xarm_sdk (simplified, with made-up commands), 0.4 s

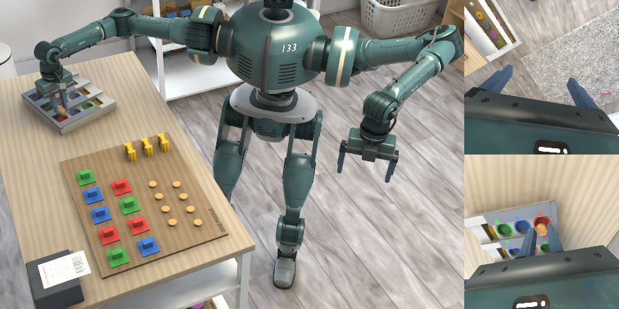R 239 -656 930, -1 0 -100, 88 -48 -1, 23. L 441 327 1086, 0 0 -100, 0 100 0, 110. Base. Camera 1539 248 2092, -72 -18 -67, -26 97 2
right.set_servo_cartesian([238.7, -656.1, 930.2, -179.4, 0.2, 61.4])
right.set_gripper_position(177)
left.set_servo_cartesian([441.0, 326.5, 1086.4, -180.0, 0.0, 180.0])
left.set_gripper_position(850)
base.move(0.0, 0.0, 0.0)

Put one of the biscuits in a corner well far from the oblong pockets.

right.set_servo_cartesian([234.9, -661.9, 922.2, -179.6, 0.7, 59.9])
right.set_gripper_position(158)
left.set_servo_cartesian([441.2, 326.6, 1086.1, -180.0, 0.0, 180.0])
